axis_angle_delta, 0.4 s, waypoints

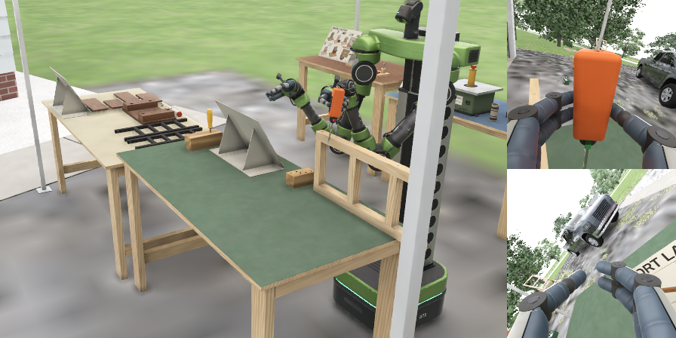R 535 -337 1168, 97 21 -6, 11 -70 -71, 12, tips 0 -15 146, 12 14 147, -12 14 147. L 557 125 1227, 53 84 -8, 84 -52 14, 35, tips 0 26 144, 12 -26 146, -12 -26 146. Base. Camera 1955 1692 1815, -51 -77 -38, -84 55 0

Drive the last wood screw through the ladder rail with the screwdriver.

right position: 0.0 0.0 0.0; rotation: -0.05 -0.96 0.29 0.1; gripper: 1.3; thumb: 0.0 0.0 0.0; index: 0.0 0.1 0.0; middle: 0.0 0.0 0.0
left position: -0.9 -15.1 -5.9; rotation: 0.13 -0.14 -0.98 19.8; gripper: 2.0; thumb: 0.0 -3.5 -1.6; index: 0.0 2.9 -1.2; middle: 0.0 3.0 -1.2
base: 0.0 0.0 0.0
